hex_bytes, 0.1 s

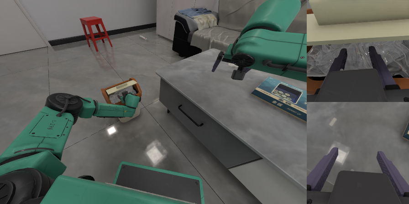R 302 237 376, 29 81 51, 87 0 -50, 80. L -230 532 537, -51 50 70, 81 0 59, 45. Camera 824, 0 75 66, 100 0 0

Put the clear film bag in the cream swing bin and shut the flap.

80080080080080080000080D7FB78D7FD7BC7FE715
